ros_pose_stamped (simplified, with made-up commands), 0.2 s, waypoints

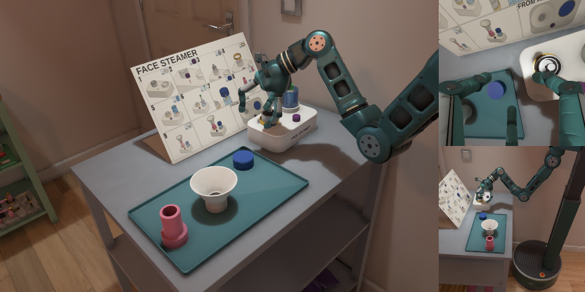R 536 158 131, 29 25 -93, -42 -84 -35, 79, tips 0 -48 152, 41 24 153, -41 24 153. Base. Camera -226 585 601, 78 -30 -55, -41 -91 -9
pose: {position: {x: 0.5355, y: 0.1583, z: 0.1314}, orientation: {x: -0.951, y: 0.240, z: -0.112, w: 0.158}}
gripper: {position: 0.0787}
thumb: {thumb_x: 0.0000, thumb_y: -0.0477, thumb_z: 0.1524}
index: {index_x: 0.0413, index_y: 0.0238, index_z: 0.1528}
middle: {middle_x: -0.0412, middle_y: 0.0238, middle_z: 0.1526}
base: {forward: 0.0000, left: 0.0000, turn_left: 0.000}

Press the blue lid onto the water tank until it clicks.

pose: {position: {x: 0.5133, y: 0.2006, z: 0.1063}, orientation: {x: -0.969, y: 0.194, z: -0.056, w: 0.144}}
gripper: {position: 0.0785}
thumb: {thumb_x: 0.0000, thumb_y: -0.0481, thumb_z: 0.1524}
index: {index_x: 0.0410, index_y: 0.0236, index_z: 0.1530}
middle: {middle_x: -0.0418, middle_y: 0.0235, middle_z: 0.1528}
base: {forward: 0.0000, left: 0.0000, turn_left: 0.001}
